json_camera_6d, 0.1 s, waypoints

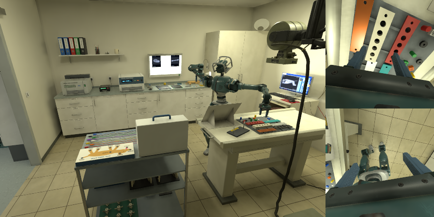R 508 -371 2341, 1 94 34, -62 -26 74, 110. L 1103 72 1867, 2 94 35, -33 -32 89, 65. Base. Camera 876, -1 -94 -34
{"right": {"position": [0.508, -0.371, 2.341], "rotation": [-0.786, 0.219, -0.578, -0.618, -0.256, 0.744], "gripper": 0.110}, "left": {"position": [1.103, 0.072, 1.867], "rotation": [-0.943, 0.132, -0.306, -0.332, -0.322, 0.887], "gripper": 0.065}, "base": [0.000, 0.000, 0.000]}

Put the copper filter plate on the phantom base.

{"right": {"position": [0.508, -0.371, 2.341], "rotation": [-0.786, 0.219, -0.578, -0.618, -0.257, 0.743], "gripper": 0.110}, "left": {"position": [1.137, 0.141, 1.838], "rotation": [-0.968, 0.103, -0.231, -0.252, -0.330, 0.910], "gripper": 0.065}, "base": [0.000, 0.000, 0.001]}
